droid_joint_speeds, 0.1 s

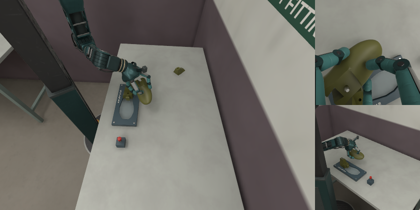R joints 89 -22 133 53 -83 85, 204 -269 138, 23 -49 -84, -97 -8 -22, 51, tips 0 -46 152, 5 3 141, -44 25 152. Torso joints 811. Base. Camera -29 -694 724, 35 45 -82, 82 -57 4

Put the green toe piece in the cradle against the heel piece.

[-0.18, 0.26, 0.10, -0.67, -0.50, 0.60, 0.75, 0.000, 0.000, 0.000, 0.000, 0.000, 0.000, 0.000, 0.000, 0.000, 0.000, 0.000, 0.000, 0.00]
